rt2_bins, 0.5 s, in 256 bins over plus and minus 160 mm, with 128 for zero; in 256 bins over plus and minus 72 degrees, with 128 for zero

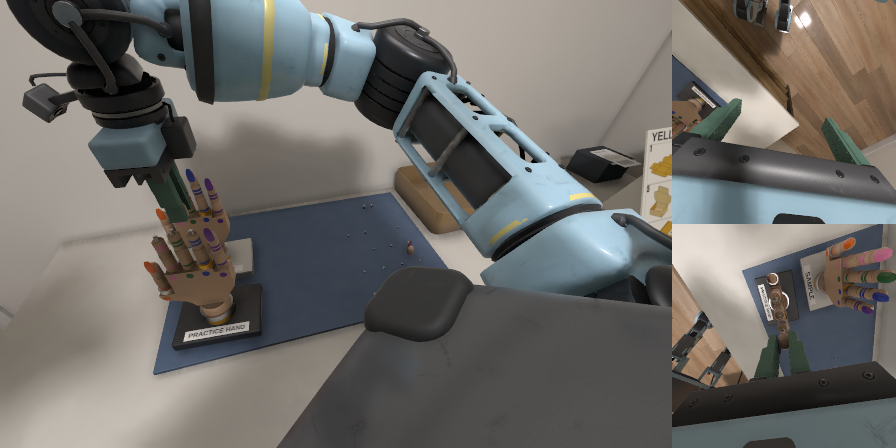R 519 -171 271, 5 -3 -100, 76 -65 6, 14. L 322 173 367, 0 0 -100, 0 100 0, 110. Base. Head -52 40. Camera 177 -67 487, 47 -61 -64, -79 -61 0

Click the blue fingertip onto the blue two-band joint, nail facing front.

0 128 128 107 129 127 128 255 128 128 128 128 128 128 0 128 128 128 128 128
